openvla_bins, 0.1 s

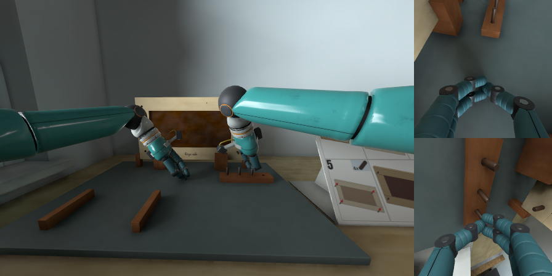R 150 88 450, 38 72 58, -19 -55 81, 0, tips 0 -5 145, 12 6 147, -12 4 146. L -78 123 457, 58 78 24, 14 19 -97, 0, tips 0 8 144, 12 -2 146, -12 0 142. Base. Head 3 10. Camera 237, 0 -98 -18

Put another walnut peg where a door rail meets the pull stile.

128 128 128 128 128 128 0 128 128 128 128 128 128 128 128 128 128 128 128 128 128 128 0 128 128 128 128 128 128 128 128 128 128 128 128 128 128
